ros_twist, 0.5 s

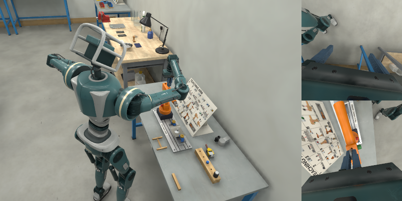R 550 -163 1105, -1 1 -100, -77 64 1, 7. L 300 344 930, 0 0 -100, 71 70 0, 110. Base. Camera -594 -762 1956, 65 43 -62, 58 -81 5

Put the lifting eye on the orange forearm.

right_twist: {linear: {x: 0.000, y: -0.001, z: -0.024}, angular: {x: 0.00, y: 0.00, z: 0.00}}
right_gripper: {position: 0.000}
left_twist: {linear: {x: 0.000, y: 0.000, z: 0.000}, angular: {x: 0.00, y: 0.00, z: 0.00}}
left_gripper: {position: 0.110}
cmd_vel: {linear: {x: 0.000, y: 0.000}, angular: {z: 0.000}}
